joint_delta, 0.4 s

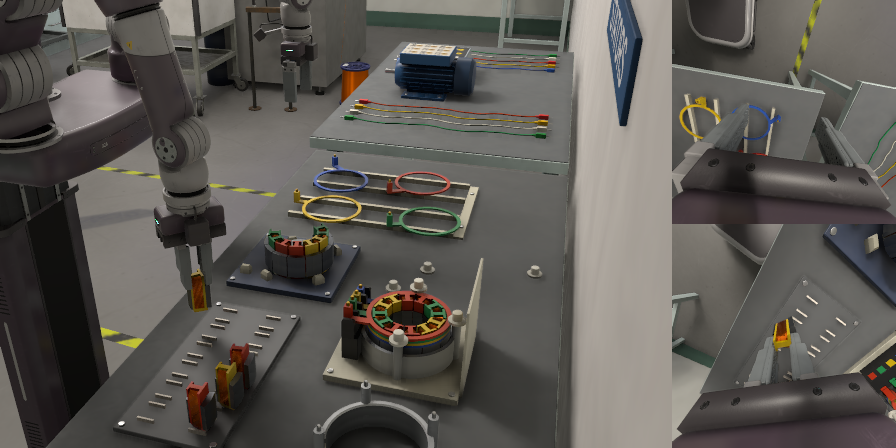R joints 10 26 33 104 -1 17 36, 392 -247 106, 0 0 -100, 71 71 0, 21. L joints 50 21 24 102 0 33 -50, 297 475 189, 0 0 -100, 0 100 0, 94. Torso joints 822. Base. Camera 893 -1087 687, -27 85 -46, 95 30 -1

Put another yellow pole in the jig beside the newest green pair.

R353467484510516536240490 L500500500500501500499500 B500500500
